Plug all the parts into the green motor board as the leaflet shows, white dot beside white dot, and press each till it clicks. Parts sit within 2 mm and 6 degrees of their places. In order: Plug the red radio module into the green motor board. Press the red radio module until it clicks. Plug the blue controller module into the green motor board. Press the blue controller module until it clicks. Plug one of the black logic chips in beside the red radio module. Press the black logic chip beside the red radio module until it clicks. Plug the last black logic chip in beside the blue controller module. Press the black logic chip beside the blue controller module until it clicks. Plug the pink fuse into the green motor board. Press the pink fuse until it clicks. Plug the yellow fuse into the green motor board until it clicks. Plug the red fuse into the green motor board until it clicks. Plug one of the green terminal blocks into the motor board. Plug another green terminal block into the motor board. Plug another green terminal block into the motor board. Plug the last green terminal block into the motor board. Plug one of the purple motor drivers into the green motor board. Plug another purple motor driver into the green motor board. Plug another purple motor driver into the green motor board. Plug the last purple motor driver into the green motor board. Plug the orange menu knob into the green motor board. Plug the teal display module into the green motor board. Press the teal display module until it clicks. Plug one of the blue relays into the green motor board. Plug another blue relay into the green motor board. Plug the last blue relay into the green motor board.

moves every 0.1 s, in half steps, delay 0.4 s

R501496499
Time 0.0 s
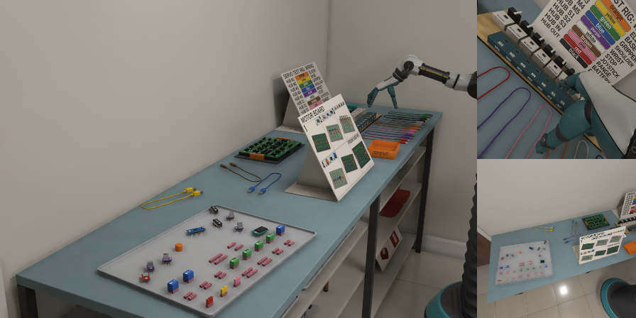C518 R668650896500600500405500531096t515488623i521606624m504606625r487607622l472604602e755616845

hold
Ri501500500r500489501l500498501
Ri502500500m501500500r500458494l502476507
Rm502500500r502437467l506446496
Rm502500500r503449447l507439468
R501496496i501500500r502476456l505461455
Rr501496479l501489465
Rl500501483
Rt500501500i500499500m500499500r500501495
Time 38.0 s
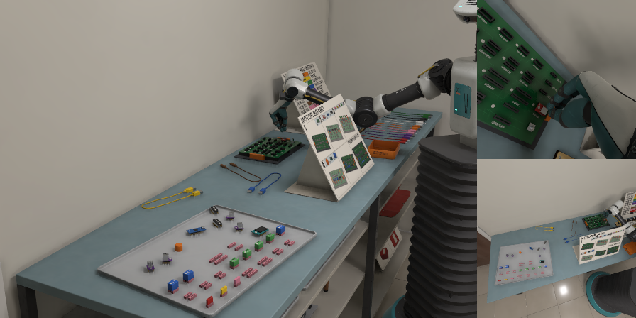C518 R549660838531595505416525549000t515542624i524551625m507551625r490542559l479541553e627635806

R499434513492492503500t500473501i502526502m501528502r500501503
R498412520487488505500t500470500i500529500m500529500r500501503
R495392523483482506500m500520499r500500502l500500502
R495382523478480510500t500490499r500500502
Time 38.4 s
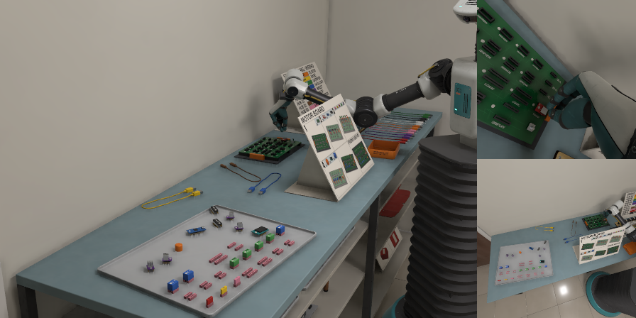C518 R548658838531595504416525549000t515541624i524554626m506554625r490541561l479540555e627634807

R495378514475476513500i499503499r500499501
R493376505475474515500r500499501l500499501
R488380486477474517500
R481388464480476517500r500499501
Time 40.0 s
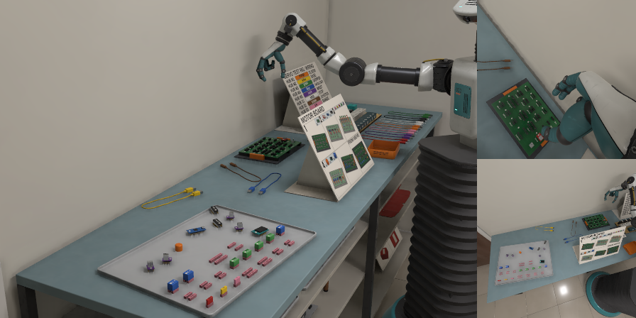C518 R536603823516597482402518508058t515510624i523583625m507584625r490540566l479539559e611593799

R507498495
R506498497
hold
hold
hold
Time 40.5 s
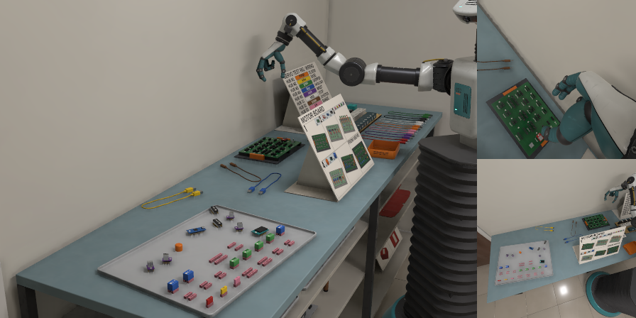C518 R536603823516597483402518508058t515510624i523583625m507584625r490540566l479539559e611594799

B501501500
B505504502
B511508504
B517513506
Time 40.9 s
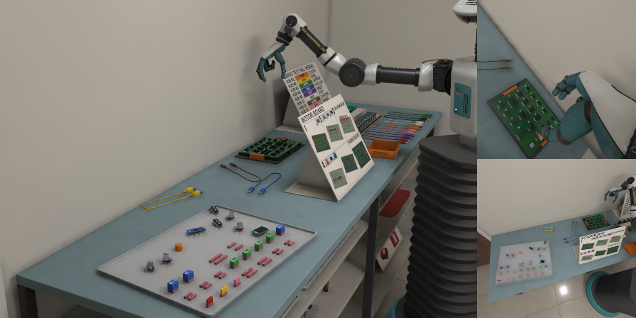C518 R536603823516597482402518508058t515510624i523583625m507584625r490540566l479539559e611594799

B522518508
B528523510
B533527512
B536529513
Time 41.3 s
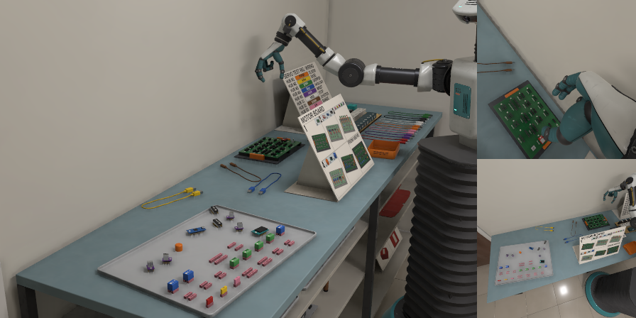C518 R532603817516597482402517507058t515510624i523583625m507584625r490540566l479539559e607594793

B540533515
B544536516
B547538517
B548539517
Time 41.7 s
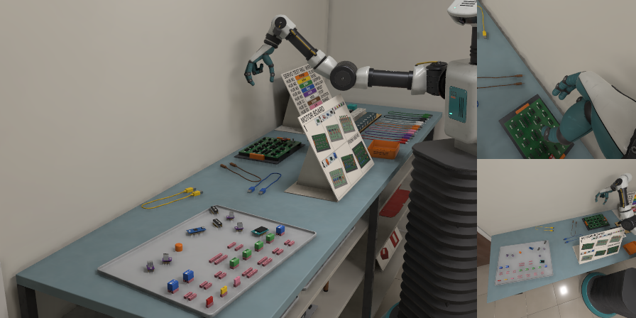C518 R520603797517597483402518503058t515510624i523583625m507584625r490540566l479539559e596594776

B549540518
B549541518
B550541519
B549539518
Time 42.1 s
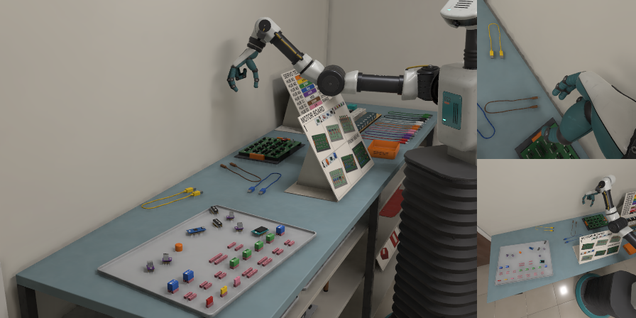C518 R500603764518597484402518498058t515510624i523583625m507584625r490540566l479539559e579594751

B547538517
B544536516
B542535515
B539531514
